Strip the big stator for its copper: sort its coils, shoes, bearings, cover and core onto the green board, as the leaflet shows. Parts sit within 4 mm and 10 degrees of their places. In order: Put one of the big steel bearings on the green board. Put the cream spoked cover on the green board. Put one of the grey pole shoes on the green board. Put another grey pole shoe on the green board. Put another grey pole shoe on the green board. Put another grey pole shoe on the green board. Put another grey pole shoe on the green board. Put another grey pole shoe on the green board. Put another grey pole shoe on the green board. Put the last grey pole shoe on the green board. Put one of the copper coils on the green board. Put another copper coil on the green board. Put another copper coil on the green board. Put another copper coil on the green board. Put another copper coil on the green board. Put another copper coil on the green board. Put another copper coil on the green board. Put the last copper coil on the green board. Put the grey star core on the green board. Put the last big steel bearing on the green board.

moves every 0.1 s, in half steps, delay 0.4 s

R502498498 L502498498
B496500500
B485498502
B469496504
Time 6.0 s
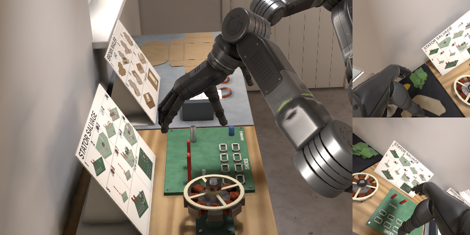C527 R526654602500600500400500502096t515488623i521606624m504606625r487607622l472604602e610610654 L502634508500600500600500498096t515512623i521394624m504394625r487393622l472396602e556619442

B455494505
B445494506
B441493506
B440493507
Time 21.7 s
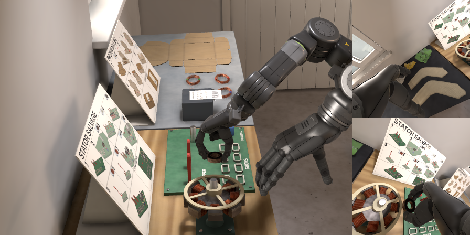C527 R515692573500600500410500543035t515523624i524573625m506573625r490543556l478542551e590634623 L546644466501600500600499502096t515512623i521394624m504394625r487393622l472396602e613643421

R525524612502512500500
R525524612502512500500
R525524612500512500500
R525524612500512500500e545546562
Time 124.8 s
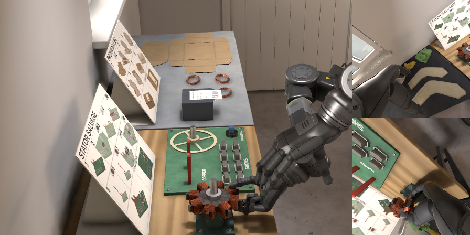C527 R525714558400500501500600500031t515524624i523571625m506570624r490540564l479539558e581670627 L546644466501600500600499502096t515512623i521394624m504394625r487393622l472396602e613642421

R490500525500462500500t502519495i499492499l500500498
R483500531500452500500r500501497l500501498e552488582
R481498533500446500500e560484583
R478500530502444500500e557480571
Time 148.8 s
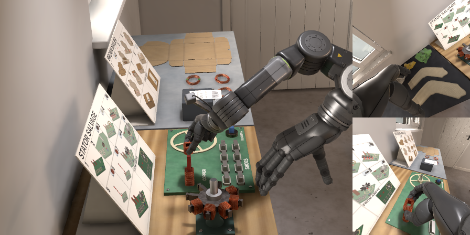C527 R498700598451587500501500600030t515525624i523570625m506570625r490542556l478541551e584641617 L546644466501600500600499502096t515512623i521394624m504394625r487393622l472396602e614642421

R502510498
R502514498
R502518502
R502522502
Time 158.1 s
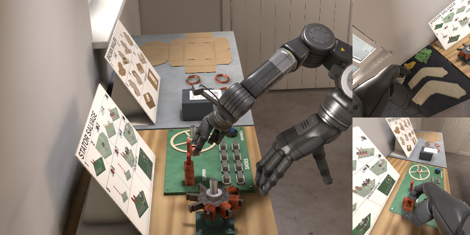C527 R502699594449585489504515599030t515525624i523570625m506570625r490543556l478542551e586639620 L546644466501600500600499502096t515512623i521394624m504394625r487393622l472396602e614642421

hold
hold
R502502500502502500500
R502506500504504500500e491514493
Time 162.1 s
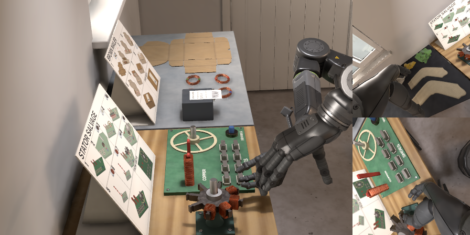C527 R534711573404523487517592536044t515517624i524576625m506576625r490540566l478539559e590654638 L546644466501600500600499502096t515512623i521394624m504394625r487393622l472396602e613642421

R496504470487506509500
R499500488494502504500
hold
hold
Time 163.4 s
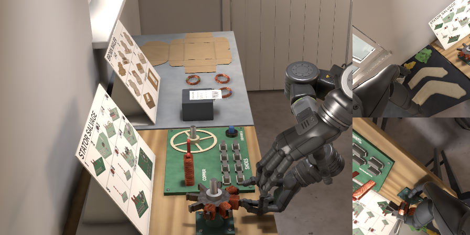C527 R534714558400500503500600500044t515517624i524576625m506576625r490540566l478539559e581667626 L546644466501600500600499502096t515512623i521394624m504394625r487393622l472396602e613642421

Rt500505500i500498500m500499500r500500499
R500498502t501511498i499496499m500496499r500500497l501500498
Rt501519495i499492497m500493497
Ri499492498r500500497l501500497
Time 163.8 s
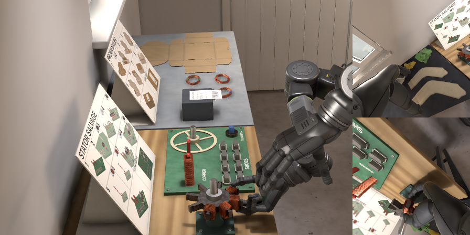C527 R526714558400500502500600500040t515519624i524574625m506574625r490540566l478539559e581666626 L546644466501600500600499502096t515512623i521394624m504394625r487393622l472396602e613642421

Rt501519495i499491498m500492498r500500497
R502500506500494500500r500500497l500500498
R497500512500482500500t502518495r500500497l500500498
R492498521500468500500r500500497l500501498
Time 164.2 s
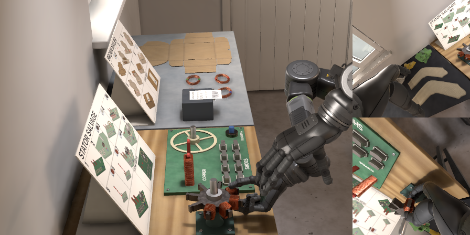C527 R525714558400500502500600500031t515525624i523570625m506570624r490540564l479539558e581666626 L546644466501600500600499502096t515512623i521394624m504394625r487393622l472396602e613642421

R488498529500456500500t502519495l500501498
R483500533500448500500e557490589
R479500530500444500500r500501498l500501498e558486579
R478500528502444500500e555480567
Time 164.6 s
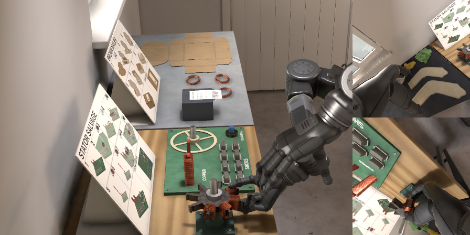C527 R525714558400500497500600500030t515525624i523569625m506569625r490540560l479540555e582666629 L546644466501600500600499502096t515512623i521394624m504394625r487393622l472396602e613642421

R476500526502444500500e546472550
R476500524500446500500r499501499l500501499
R476500518500452500500e516452505
R482498519500466500500e508454497
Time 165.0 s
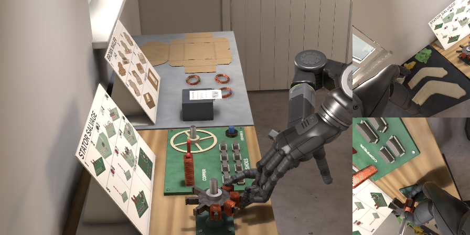C527 R522714562406500466500600500030t515525624i523569625m506569625r490540558l478541553e592665644 L546644466501600500600499502096t515512623i521394624m504394625r487393622l472396602e613642421

R492496521r500502499e508468499
R504498528e515488511
R509498537500500500500e522500522
R513498541e526506526
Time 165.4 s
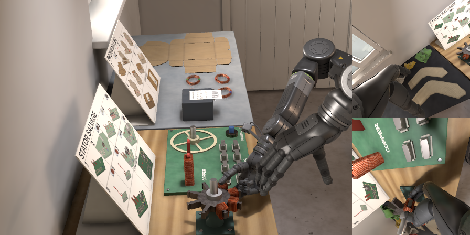C527 R518714565423500436501600500030t515524624i523569625m506569625r490541557l478542551e598658651 L546644466501600500600499502096t515512623i521394624m504394625r487393622l472396602e613642421

R513498543e530506528
R511498537e526506524
R510498527502500500500e519506518
R502490524510498501500e511500509
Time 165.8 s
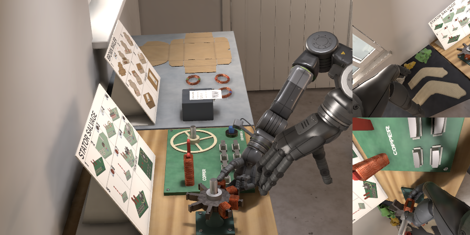C527 R518714569428500430500600500030t515525624i523569625m506569625r490543556l478542551e601655652 L546644466501600500600499502096t515512623i521394624m504394625r487393622l472396602e614642421

R495482534524496498500e511494507
R486472545543494495500e508488503
R480466553559492491500e495474490
R473460556569492489500e482464474
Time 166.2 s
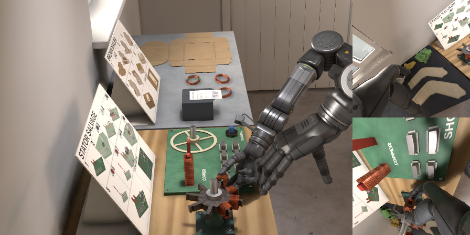C527 R520714577428501430501600500030t515525624i523570625m506570625r490543556l478542551e606656657 L546644466501600500600499502096t515512623i521394624m504394625r487393622l472396602e613642421

R469456556571490488500e473458464
R469458556573492488500
R468456554575492490500
R468458554577492490500
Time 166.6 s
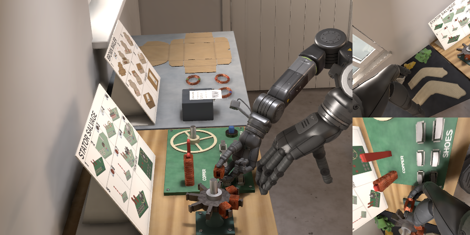C527 R518711585431520430503597525030t515525624i523570625m506570625r490543556l478542551e608654658 L546644466501600500600499502096t515512623i521394624m504394625r487393622l472396602e614642421

R468460552575490490500e459466437
R468464552573490490500e457476434
R466472551575492490500e455496438
R462480553571492492500
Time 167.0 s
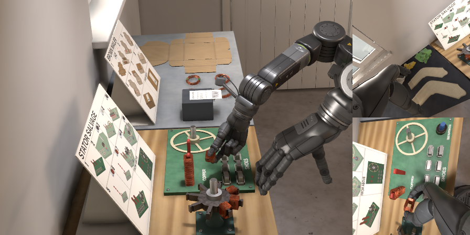C527 R512705596438555444507574566030t515525624i523570625m506570625r490543556l478542551e603645650 L546644466501600500600499502096t515512623i521394624m504394625r487393622l472396602e614642421

R460492553563494493500e458516448
R462500549546494496500e467524465
R471504540528498498500
R482504527514498499500
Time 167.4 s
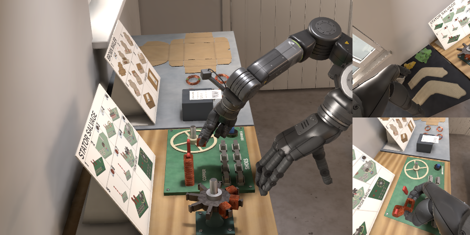C527 R506700607446580473505534594030t515525624i523570625m506570625r490543556l478542551e595640639 L546644466501600500600499502096t515512623i521394624m504394625r487393622l472396602e613642421

R493500513506500500500
hold
hold
hold
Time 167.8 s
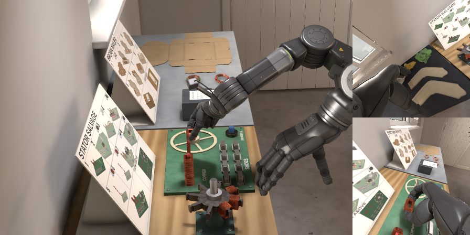C527 R499700617451587499502503600030t515525624i523570625m506570625r490543556l478542551e589643632 L546644466501600500600499502096t515512623i521394624m504394625r487393622l472396602e614642421

R500502498502500498500
R498506498502500494500
R498510498502500494500
R500514500
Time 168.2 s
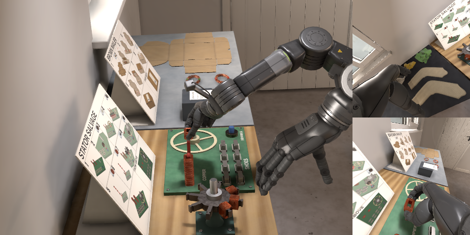C527 R498700619451587501502500600030t515525624i523570625m506570625r490543556l478542551e589644631 L546644466501600500600499502096t515512623i521394624m504394625r487393622l472396602e614642421

R502522500
R504528500
R504544500
R502560502e486540501
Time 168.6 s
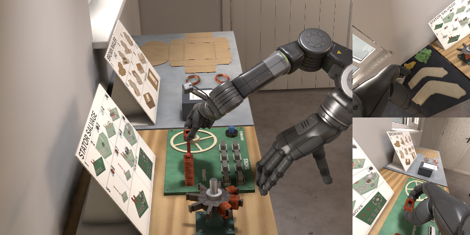C527 R498701618453588502502499600030t515525624i523570625m506570625r490543556l478542551e588644630 L546644466501600500600499502096t515512623i521394624m504394625r487393622l472396602e614642421

R502574502t502518495i500492498m499492497e482556503
R502574502
R502566500
R502554500500500500500t501514497i499494499m500494498
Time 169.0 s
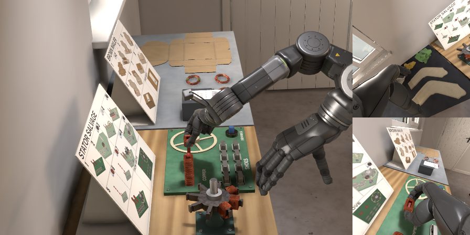C527 R498707618453588502502498600030t515525624i523570625m506570625r490543556l478542551e587647629 L546644466501600500600499502096t515512623i521394624m504394625r487393622l472396602e614642421

R504536500t500505499i500498499m500498499
R502520500t500499500i500501500m500501500
Rt500499500i500501500m500501500
R502500500t500498500i500502500m500502500
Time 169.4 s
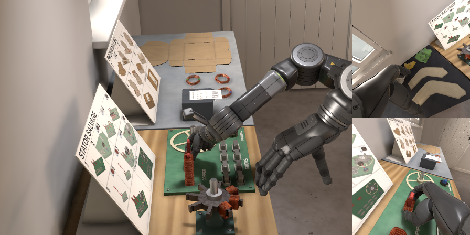C527 R498721618454589502502498600030t515525624i524570625m506570625r490543556l478542551e584656630 L545644466501600500600499502096t515512623i521394624m504394625r487393622l472396602e614642421

Rt500498500i500503500m500503501
Rt500495500i500505500m500505501r500499501l500499501
Ri500503500m500507501r500499502l500500503
Ri500502500m501508501r500498506l500499504
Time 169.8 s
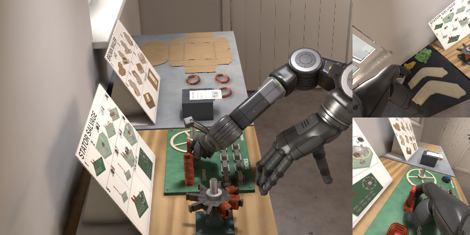C527 R498726618454589503502498600033t515523624i524571625m506571624r490543556l478542551e584659629 L546644466501600500600499502096t515512623i521394624m504394625r487393622l472396602e614642421

R506496502m501507501r500499504l501498506
R512490501m501506501l501497504
R526478500m500504501r500498503l500499502
R538464499m500499500r500498503l500500502
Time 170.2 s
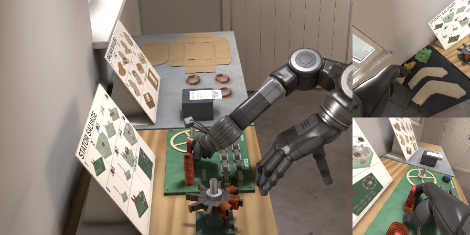C527 R498726618454589503502498600040t515519624i524575625m506573624r490542557l478542552e583659629 L546644466501600500600499502096t515512623i521394624m504394625r487393622l472396602e614642421

R544462496496502504500t500499500i500501500m499497500r500499503
R537470489487508507500r500500502
R534476475475516514500m500498500
R542472457462524525500r500501501l501499501
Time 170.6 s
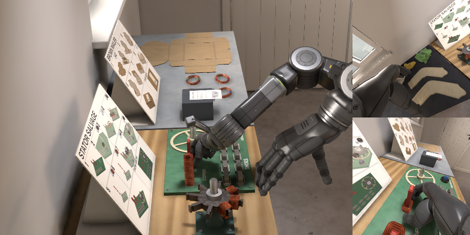C527 R500725618454589503502498600046t515518624i524576625m507580625r490540561l478539558e585657631 L545644466501600500600499502096t515512623i521394624m504394625r487393622l472396602e614642421

R555468444449530532500r500501501
R563468435443534536500r500501501
R562476431441534537500
R560488423441536537500e518508526
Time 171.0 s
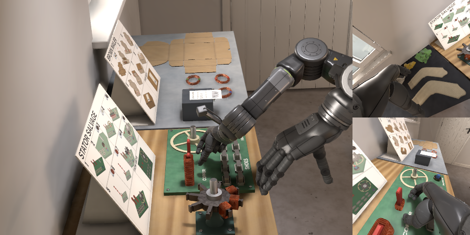C527 R507719616450586498507506600045t515517624i524577625m506578625r490539565l478540559e589653637 L546644466501600500600499502096t515512623i521394624m504394625r487393622l472396602e614642421

R559498420441536537500
R557502416441536537500
R557504416441536537500
R557504414439536537500
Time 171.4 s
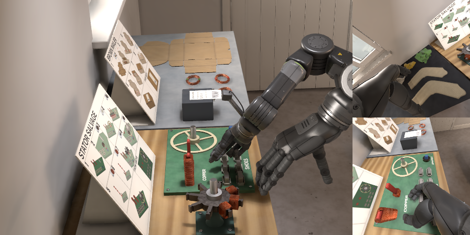C527 R517713603429569484521543588045t515517624i524577625m507577625r490540566l479539560e595654645 L546644466501600500600499502096t515512623i521394624m504394625r487393622l472396602e614642421

R555504412439534537500
R551504412441534537500
R539508409443534536500e452548442
R521510409449532532500e448548424
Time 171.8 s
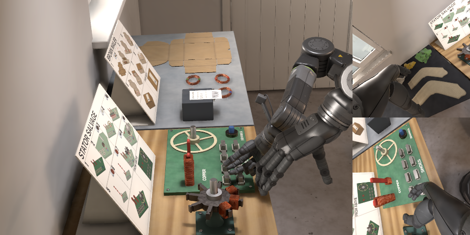C527 R527712588411542481524577559045t515517624i524577625m507577625r490540566l479539560e595657647 L546644466501600500600499502096t515512623i521394624m504394625r487393622l472396602e613642421

R505510418460524525500e454542424
R497506438475514516500
R495504461
R497500484496502504500
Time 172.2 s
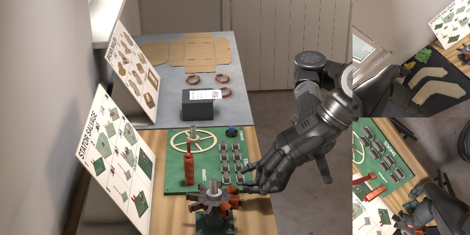C527 R536712571401513493511597520045t515517624i524577625m507577625r490540566l479539560e588666640 L546644466501600500600499502096t515512623i521394624m504394625r487393622l472396602e613642421

hold
R502498504500500500500
hold
R502498502
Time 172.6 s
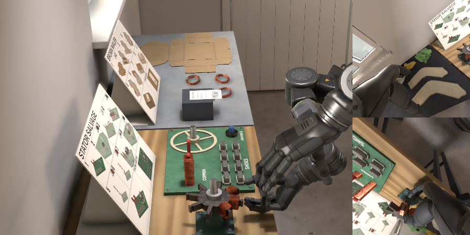C527 R536714558400501503501600500045t515517624i524577625m507577625r490540566l479539560e581672628 L546644466501600500600499502096t515512623i521394624m504394625r487393622l472396602e613642421

hold
R498498502
R490498503500498500500
R478496504
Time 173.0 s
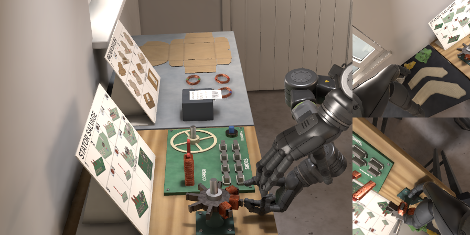C527 R535714558400500503500600500045t515517624i524577625m507577625r490540566l479539560e581673627 L546644466501600500600499502096t515512623i521394624m504394625r487393622l472396602e613642421

R467496505
R462498503
R464498503t500502500i500498500m500497500
R474498502t500508500i500492500m500492500
R486498501500498502500t500505500i500495500m500495500
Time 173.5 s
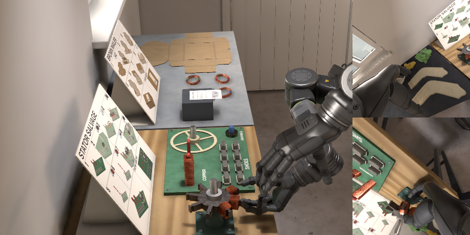C527 R532714558400500502500600500045t515517624i524577625m507577625r490540566l479539560e581673628 L546644466501600500600499502096t515512623i521394624m504394625r487393622l472396602e613642421

R494498502t500506499i500498500m500498499r500500499l500500499
Rt500501500i500499500m500498500r500500501
Rt500498500i500496500m500495500
Rm500496500r500500501
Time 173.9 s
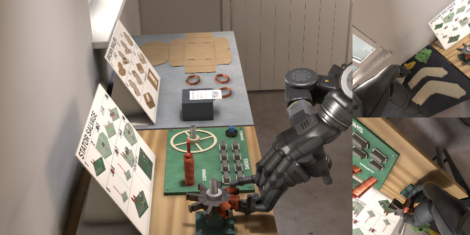C527 R526714558400500502500600500036t515521624i524572625m507572625r490540566l479539560e581673628 L546644466501600500600499502096t515512623i521394624m504394625r487393622l472396602e613642421

Rt501500500i500501500m500499500
Rt501509499i499498500m500497499r500500498
R502496504500494500500t501517497i499495499m499494498r500500497l501500498
R497496512500482500500t501520495i499491498m499491496r500500497e517490535
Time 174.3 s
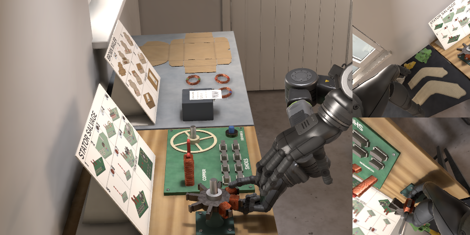C527 R525714558400500502500600500033t515522624i524571625m507570625r490540566l479539559e581673628 L546644466501600500600499502096t515512623i521394624m504394625r487393622l472396602e614642421

R492498521500468500500m499490496r500500497l501501497e531486559
R488498529500456500500t501519495i499490497m500489496r500500497
R485500531500448498500r500500497l501500497
R481498533500444500500i499490498r500500497l500500498
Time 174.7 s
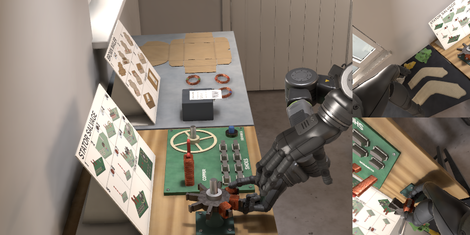C527 R525714558400500501500600500031t515524624i524570625m506569625r490540565l479539559e582673628 L546644466501600500600499502096t515512623i521394624m504394625r487393622l472396602e614642421

R478500530500442500500t502519495r500500497l500500498e559478571
R476500528500442500500e546466548
R476500522500446500500r500501497l500501498
R478500518500454500500
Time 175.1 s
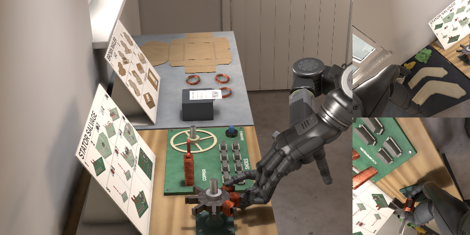C527 R523714562404501471501600500030t514524624i524569625m506569625r490540561l480539555e589671642 L546644466501600500600499502096t515512623i521394624m504394625r487393622l472396602e614642421

R482498519500468500500e508458501
R492496521500484500500e510476505
R504496526t503520495r499501499l500501499e515494513
R511496535
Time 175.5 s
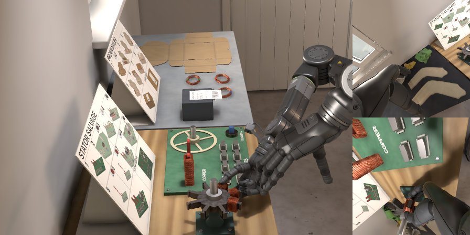C527 R519714565421500439500600500030t515524624i524568625m506568625r491540558l479540553e599665652 L546644466501600500600499502096t515512623i521394624m504394625r487393622l472396602e614642421

R513496539
R513496541r500502499e528506524
R511498535e524512522
R510498527
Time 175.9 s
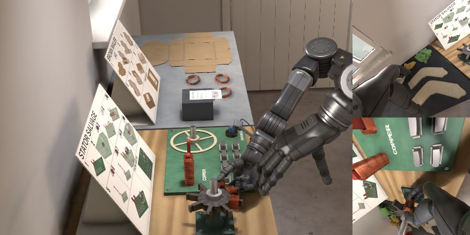C527 R518714569428500431500600500030t515524624i524568625m506568625r490541557l478541552e601660653 L546644466501600500600499502096t515512623i521394624m504394625r487393622l472396602e613642421

R502494526510498499500
R495484534524496498500e508488503
R486474545541494495500
R482466553557492491500
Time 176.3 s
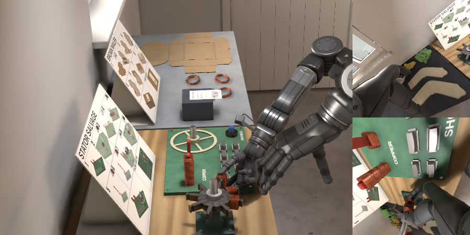C527 R520714576428500431500600500030t516524624i524568625m506568625r490543556l478541551e606661658 L546644466501600500600499502096t515512623i521394624m504394625r487393622l472396602e613642421

R473460556567492489500
R469458556573490488500
R467458556575490488500
R468456554575490490500
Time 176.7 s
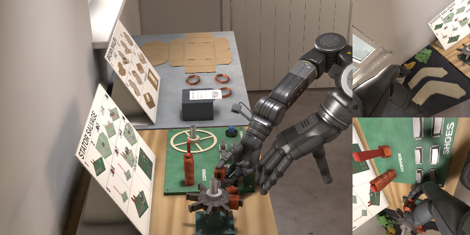C527 R519712583430515430502598518030t516524624i524568625m506568625r490543556l478541551e609659660 L546644466501600500600499502096t515512623i521394624m504394625r487393622l472396602e613642421

R470458554575492490500e461454439
R468458554575492490500e459458433
R468464552575492490500e456468428
R466468551575490490500e455484432
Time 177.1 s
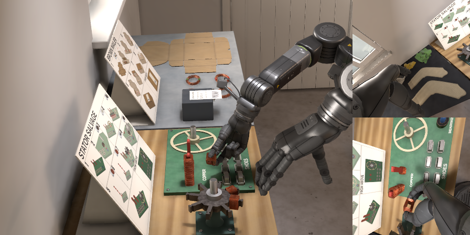C527 R513706594438551441506579561030t516524624i524568625m506568625r490543556l478541551e604648653 L546644466501600500600499502096t515512623i521394624m504394625r487393622l472396602e613642421

R462480551573492492500t501520494m500491497e456506442
R460492553565492493500e458522452
R462502549549494494500e465526463
R471504542528498496500e476518474
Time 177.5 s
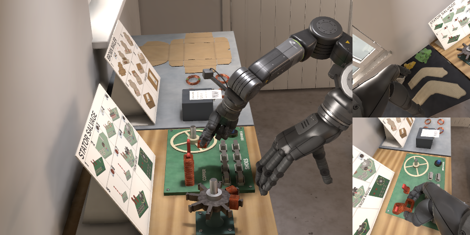C527 R507700606445578469505541591030t516524624i524568625m506568625r490543556l478541551e598640641 L546644466501600500600499502096t515512623i521394624m504394625r487393622l472396602e614642421

R480502526514500499500
R491498513506500502500
R500498504
hold
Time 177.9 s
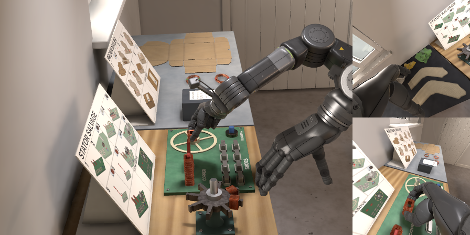C527 R500700616451587497501504600030t515524624i524568625m507569625r490543556l478541551e590642633 L546644466501600500600499502096t515512623i521394624m504394625r487393622l472396602e614642421

hold
R500500500502500500500
R500504498
R500512498
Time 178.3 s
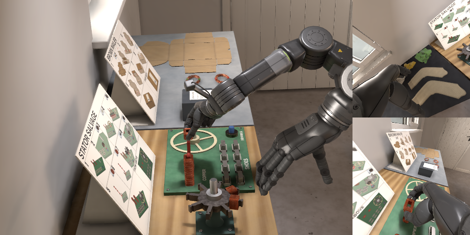C527 R498700619451587501501500600030t515524624i524568625m507569625r490543556l478541551e589643631 L546644466501600500600499502096t515512623i521394624m504394625r487393622l472396602e614642421

R502516500502502500500e492518499
R502522502e492528503
R502532502e492532505
R502548500
R504564500
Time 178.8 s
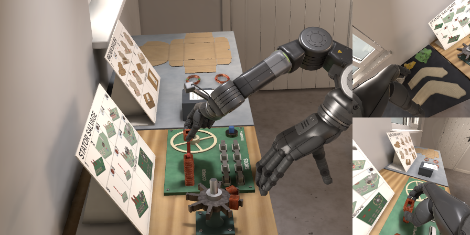C527 R498701619451587501501499600030t515524624i524568625m507569625r490543556l478541551e588644630 L546644466501600500600499502096t515512623i521394624m504394625r487393622l472396602e614642421

R502572500
R500562500t502515497i499493498m499493498
R502542500t501505499i500498499m500498499
R504522500t500499500i500501500m500501500
